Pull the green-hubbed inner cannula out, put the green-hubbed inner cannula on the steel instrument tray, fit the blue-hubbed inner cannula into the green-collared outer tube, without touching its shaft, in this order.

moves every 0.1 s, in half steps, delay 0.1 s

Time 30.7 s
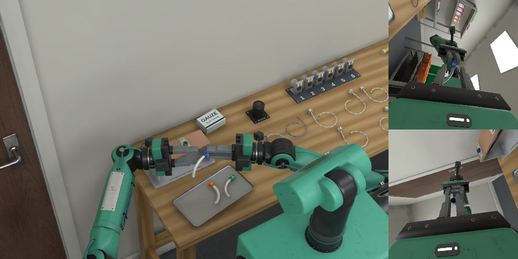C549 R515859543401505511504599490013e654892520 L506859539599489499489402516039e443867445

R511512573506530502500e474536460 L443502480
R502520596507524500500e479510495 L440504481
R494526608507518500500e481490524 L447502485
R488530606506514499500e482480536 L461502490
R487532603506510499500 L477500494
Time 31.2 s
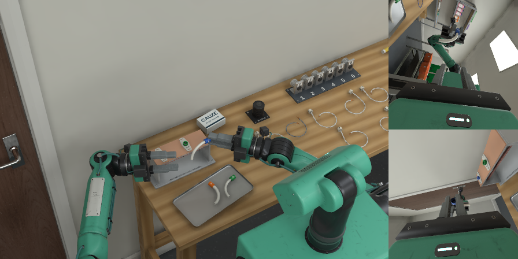C549 R516864565405503532502600496013e650894519 L491860534599489499489402516039e439865441

R486536597506508499500
R488542584504508501500 L499498497
R493544563503506499500
R496540541504504498500
R499528519 L502498497
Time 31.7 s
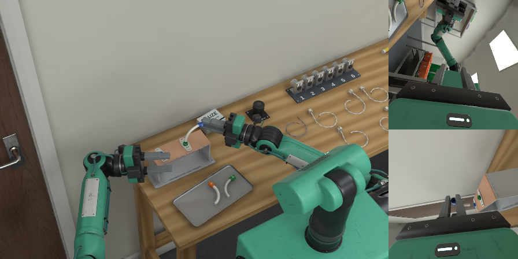C549 R512875588407502538502600500013e647888527 L489860534599489498489402516039e439865441

R499514504
R501504498
hold
hold
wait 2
R502500497502498501500
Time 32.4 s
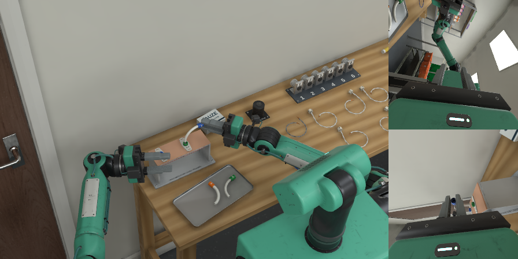C549 R512877589408503538503600500013e647888527 L489860534599489498489402516039e439865441

R502504497
R502508497
R501506498
R501504498
R501502498
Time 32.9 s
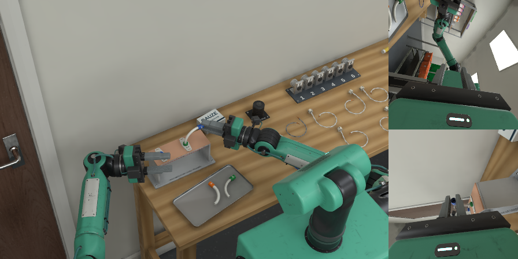C549 R512879589407502537502600501013e648887528 L489860534599489498489402516039e439865441

R501504498
R499504497
R499502497
R501500496501500498500
hold
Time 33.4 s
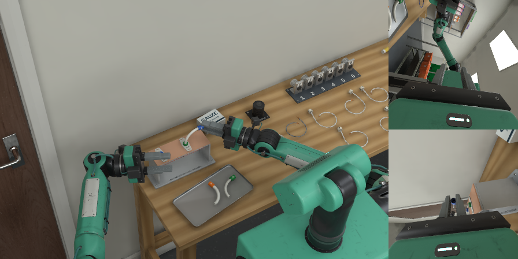C549 R512880589407502537503600502013e648887528 L489860534599489498489402516039e439865441

hold
hold
R496498495503500492500
R493496493507500486500e490496508
R488496492514500476500e485494511
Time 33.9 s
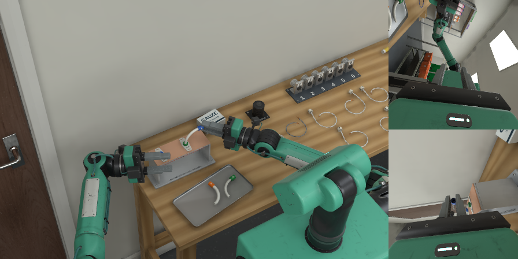C549 R512880588408505538507600503013e647888528 L489860534599489498489402516039e439865441

R485498490517498468500
R484500489519498465500
R482502488519500465500
R482504488518500464500
R482506488518500464500e472478527
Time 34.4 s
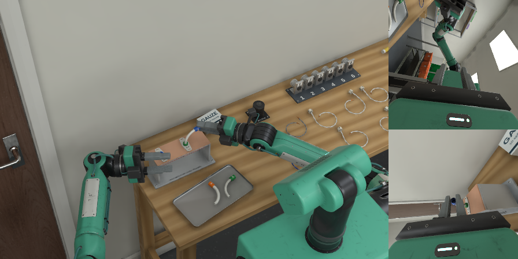C549 R508879586412526541536591520013e641886531 L489860534599489498489402516039e439865441

R484508489519498462500e471474531
R485510490521498463500e468476529
R485510490519500465500e466478525
R485512490518500464500
R485512490518500464500
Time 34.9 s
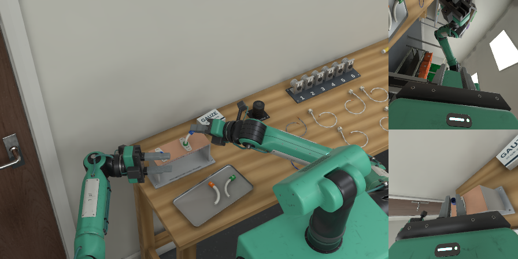C549 R504880584424545547563570535013e633880538 L489860534599489498489402516039e439865441

R487514491518498466500
R487514491518498466500
R488516492519500465500
R488516492518500464500
R490516493517500465500
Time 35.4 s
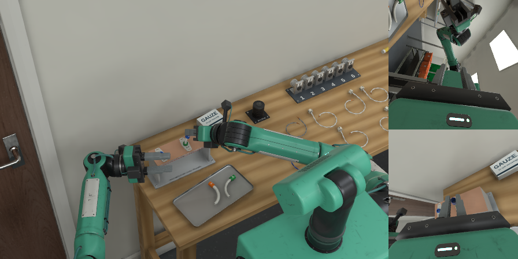C549 R500883582440558556580540544013e623875543 L489860534599489498489402516039e439865441

R490516493516498470500e460474516
R492514494515500471500e465462522
R493514495514500473500e467454526
R495514497511500476500e472458522
R497516498510498482500e477468516
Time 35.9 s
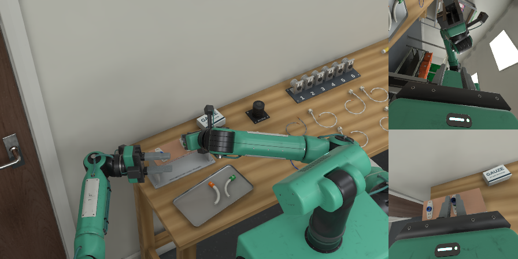C549 R498886581455562564587514548013e614865548 L489860534599489498489402516039e439865441

R498516499507498486500e480476511
R498518499504500491500e485484507
R500520500502500494500e491490503
hold
hold
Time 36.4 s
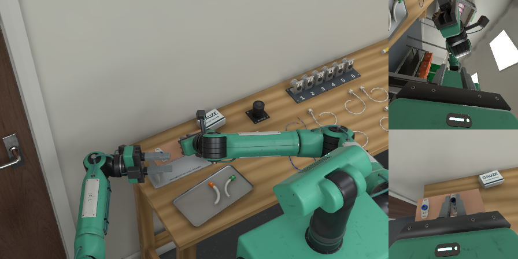C549 R498887580461562568588502548013e612860550 L489860534599489498489402516039e439864441

hold
hold
R498510499498500496500e493492503
R499502497499500494517e492480509
R499500497
